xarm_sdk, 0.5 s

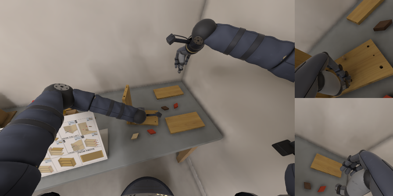R 626 -165 372, 0 0 -100, 100 3 0, 31, tips 15 23 124, 21 70 126, 4 70 125, -13 70 121, -28 72 110. L 514 34 50, 0 0 -100, -100 -8 0, 0, tips 15 -38 124, 23 -49 125, 6 -54 125, -10 -41 63, -21 -39 57. Base. Head 0 47. Camera 130 0 672, 68 0 -73, 0 -100 0
right.set_servo_cartesian([626.3, -164.5, 372.3, 179.8, -0.3, 91.9])
right.set_gripper_position(278)
right.move_thumb(14.8, 23.4, 124.3)
right.move_index(21.0, 69.8, 125.5)
right.move_middle(3.8, 69.7, 125.0)
right.move_ring(-12.8, 70.2, 121.3)
right.move_little(-27.6, 71.9, 109.5)
left.set_servo_cartesian([514.2, 33.9, 49.8, -180.0, 0.1, -85.6])
left.set_gripper_position(0)
left.move_thumb(14.7, -38.2, 124.3)
left.move_index(22.8, -49.5, 125.4)
left.move_middle(6.2, -54.3, 125.4)
left.move_ring(-9.6, -40.8, 63.2)
left.move_little(-21.3, -39.1, 57.2)
base.move(0.0, 0.0, 0.0)
head.move(0.0, 47.0)

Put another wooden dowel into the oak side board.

right.set_servo_cartesian([626.3, -164.7, 372.1, 179.8, -0.3, 91.9])
right.set_gripper_position(282)
right.move_thumb(15.5, 23.1, 124.0)
right.move_index(21.0, 69.8, 125.7)
right.move_middle(3.7, 69.4, 124.7)
right.move_ring(-12.7, 69.6, 121.2)
right.move_little(-27.7, 72.1, 109.5)
left.set_servo_cartesian([515.5, 34.4, 49.4, -180.1, 0.1, -85.5])
left.move_thumb(15.5, -41.6, 123.4)
left.move_index(23.8, -52.1, 125.1)
left.move_middle(6.2, -53.1, 124.9)
left.move_ring(-9.7, -40.9, 63.4)
left.move_little(-21.1, -39.1, 57.7)
base.move(0.2, 0.0, 0.0)
